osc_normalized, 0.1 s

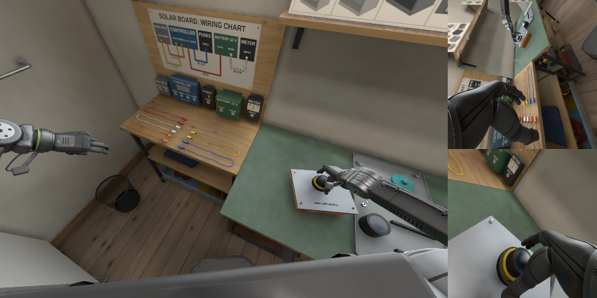R 396 -443 919, -2 -1 -100, 98 -20 -2, 81, tips 12 -8 104, 20 86 105, 5 87 105, -8 34 52, -18 33 47. L 496 401 1091, 42 3 -91, -9 100 0, 56, tips 13 -5 105, 20 -74 106, 5 -74 106, -8 -34 55, -18 -33 50. Base. Head -5 52. Camera 127 -7 1536, 61 -5 -79, -9 -100 0

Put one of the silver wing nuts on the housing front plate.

[-0.003, 0.002, 0.083, 0.000, 0.000, 0.000, -1.00, 0.000, 0.000, 0.000, 0.000, 0.000, 0.000, 0.000, 0.000, 0.000, 0.000, 0.000, 0.000, 0.000, 0.000, 0.000, 0.000, 0.000, 0.000, 0.000, 0.000, 0.000, -0.40, 0.000, 0.000, 0.000, 0.000, 0.000, 0.000, 0.000, 0.000, 0.000, 0.000, 0.000, 0.000, 0.000, 0.000, 0.000, 0.000, 0.000, 0.000, 0.000, 0.000]
